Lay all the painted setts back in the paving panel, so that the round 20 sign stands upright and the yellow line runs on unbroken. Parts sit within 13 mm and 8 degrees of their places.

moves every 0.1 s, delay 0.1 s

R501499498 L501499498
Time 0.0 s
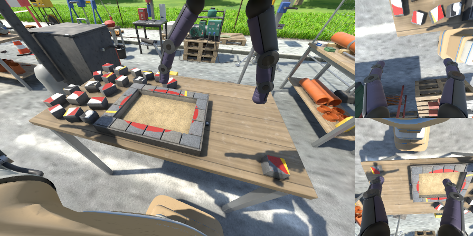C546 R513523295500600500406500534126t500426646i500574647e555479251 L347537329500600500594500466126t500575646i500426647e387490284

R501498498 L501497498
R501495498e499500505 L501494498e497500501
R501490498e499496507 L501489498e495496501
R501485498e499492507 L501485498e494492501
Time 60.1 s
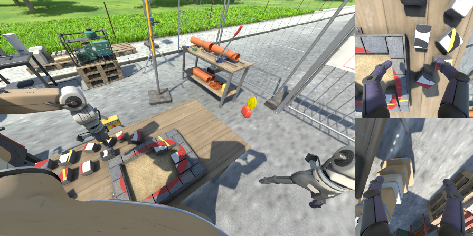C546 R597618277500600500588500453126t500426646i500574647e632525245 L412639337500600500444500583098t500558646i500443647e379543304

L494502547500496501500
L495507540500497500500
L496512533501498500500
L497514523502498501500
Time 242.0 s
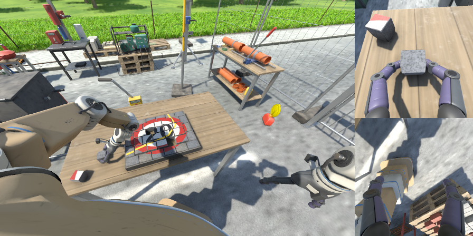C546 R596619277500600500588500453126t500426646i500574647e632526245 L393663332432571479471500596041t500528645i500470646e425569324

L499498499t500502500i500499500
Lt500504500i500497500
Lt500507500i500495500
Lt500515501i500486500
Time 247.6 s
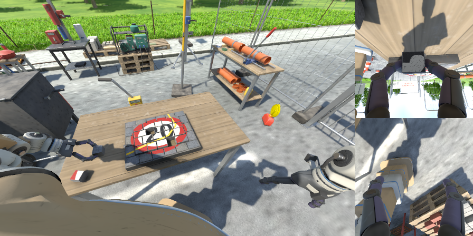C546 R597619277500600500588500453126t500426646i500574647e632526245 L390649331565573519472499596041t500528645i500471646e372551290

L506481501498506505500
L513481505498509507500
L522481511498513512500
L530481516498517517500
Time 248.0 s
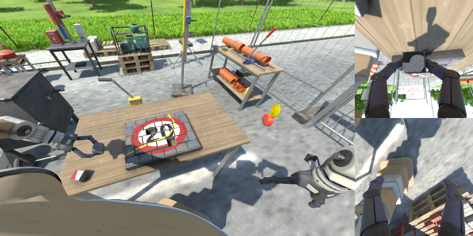C546 R597619278500600500588500453126t500426646i500574647e633526245 L394642333559580511483499599041t500528645i500471646e369542286

L535485519498521521500
L540490522500524523500
L542494524503526525500
L542496523506526526500e535501549
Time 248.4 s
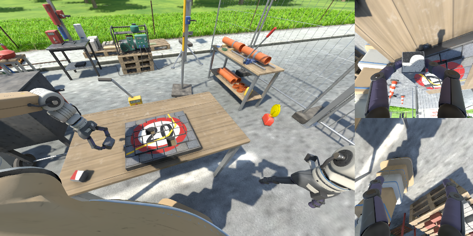C546 R597619277500600500588500453126t500426646i500574647e632526245 L408638340532595495515500599041t500529645i500471646e373542295

L542496522509526525500e541499549
L542496521512527525500e548500547
L543498519514527524500e553502543
L543499519516526521500e556503537
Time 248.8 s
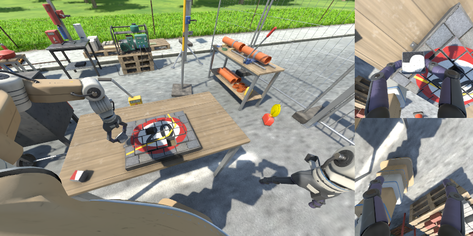C546 R597618277500600500588500453126t500426646i500574647e632526245 L423638350493600504554500584041t500529645i500471646e389543315

L542500518518525519500e558503531
L541500517519525517500e563500526
L541501517519524514500e560504519
L538503517519522511500e554512510
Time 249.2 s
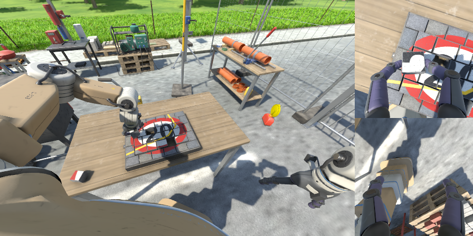C546 R596619277500600500588500453126t500426646i500574647e632526245 L439638359473589536581501558041t500529645i500471646e413543328

L537506516518520509500
L533509514516517507500
L525509510511512504500e524520498
L515508506507507501500
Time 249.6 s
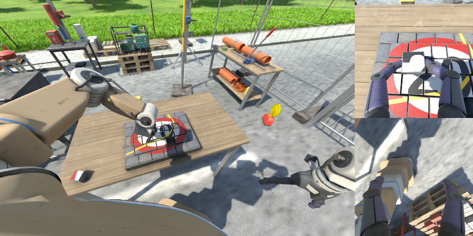C546 R596619277500600500588500453126t500426646i500574647e632526245 L454641367476573564594501533041t500529645i500471646e433549331

L507504502504503500500
hold
L500499498
hold
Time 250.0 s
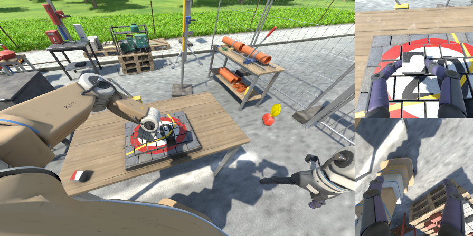C546 R596619277500600500588500453126t500426646i500574647e632525245 L457642369479570568596501530041t500529645i500471646e437553331

hold
hold
L499501499
L498505499
L498509498500501499500
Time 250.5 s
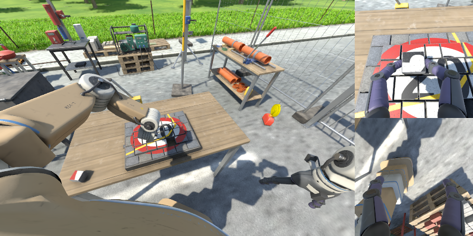C546 R596619277500600500588500453126t500426646i500574647e632525245 L457643369479570568595500530041t500529645i500471646e436553330

L499511498
L499511498
L500509499e500509497
L500507499e497509497
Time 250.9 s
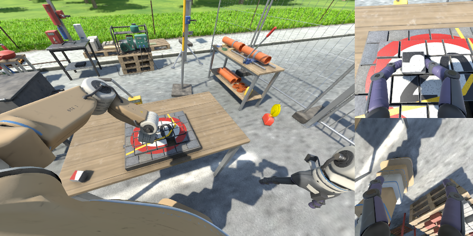C546 R596619277500600500588500453126t500426646i500574647e632525245 L457649369480570568596500529041t500529645i500471646e436556330

L499506498e497508497
L499504498e499506498
L499501499
hold
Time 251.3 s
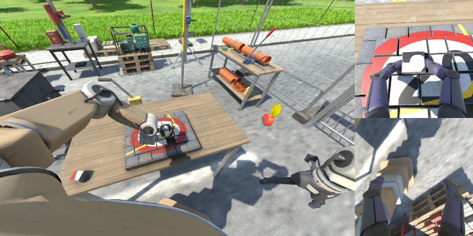C546 R596619277500600500588500453126t500426646i500574647e632525245 L457652369479570568596500529041t500528645i500471646e435560329

hold
L500500499
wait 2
L500499499t500486496i500521494
L500497499t500499500i500501500
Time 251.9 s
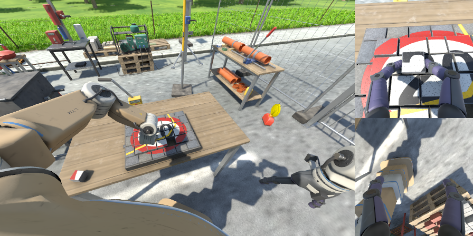C546 R596619277500600500588500453126t500426646i500574647e632525245 L456652369479570568596500529041t500528645i500471646e435560329

L500491499500499500500t500502500i500498500
L497483497499498500500t500504500i500496500
L490475491497495499500t500511500i500491500
L480473483495492497500t500522500i500479500e487480504
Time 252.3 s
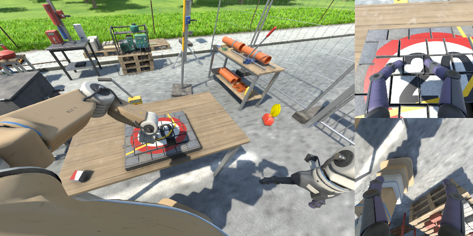C546 R596619277500600500588500453126t500426646i500574647e632525245 L456648369479571567595500530047t500531646i500468646e434558329

L467478474492488496500t500520500i500480500e486472504
L455486465490483496500t500513500e484469504
L450493461489480495500e473477499
L448497460488478494500i500498500e457484494
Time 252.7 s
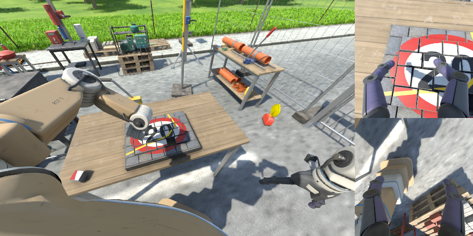C546 R596619277500600500588500453126t500426646i500574647e632526245 L443640358473579555589499546089t500553646i500448646e427548331

L447499459487477492500
L447499459487476490500
L447498459488476488500
L447498460490476488500
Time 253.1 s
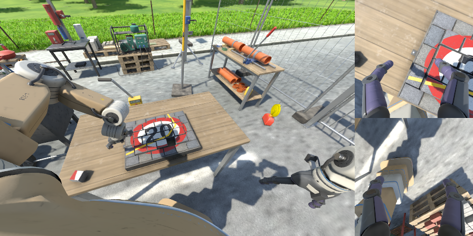C546 R596619277500600500588500453126t500426646i500574647e632525245 L421640341469590531569499572092t500555646i500446646e403542324

L448499459491476487500
L449499459492477486500
L448500459494479487500
L448502459496480488500e467502420
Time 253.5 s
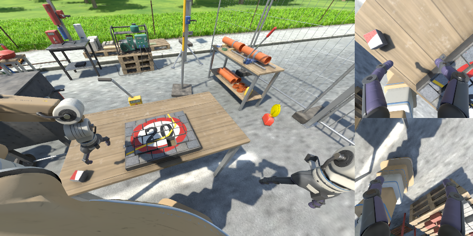C546 R597619277500600500588500453126t500426646i500574647e632525245 L399640323481598509540500592093t500555646i500446646e374541296

L451508461497482490500e482501433
L456513466498485491500
L470516475499490493500
L482514485499494497500
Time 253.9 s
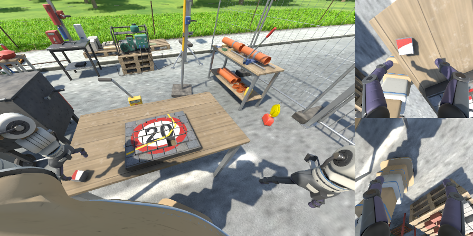C546 R597619278500600500588500453126t500426646i500574647e632526246 L380644307497600501515500599093t500555646i500446646e364542267

L492508493500497499500
hold
hold
hold
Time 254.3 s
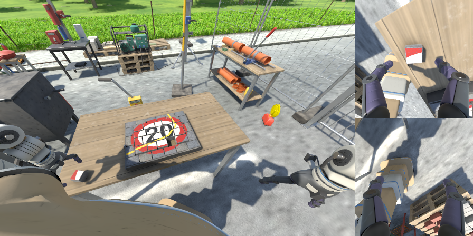C546 R597619278500600500588500453126t500426646i500574647e632526246 L375648303501600500509500600093t500555646i500446646e364542263

hold
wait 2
L502499499
hold
L501498499
